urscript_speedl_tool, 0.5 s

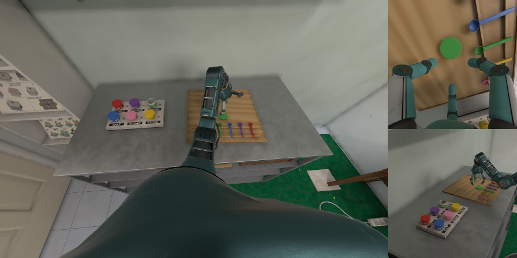R 143 561 507, 0 100 -5, -77 -3 -64, 72, tips 0 -44 152, 38 22 152, -38 22 153. Base. Camera 639, 0 84 54, 100 0 0

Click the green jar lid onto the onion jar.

speedl(in_tool([0.054, -0.038, 0.034, 0.06, -0.07, 0.26]), a=5)
rq_move(131)
set_thumb([0.000, 0.000, 0.000])
set_index([0.000, 0.000, 0.000])
set_middle([0.000, 0.000, 0.000])
set_base([0.000, 0.000, 0.000])
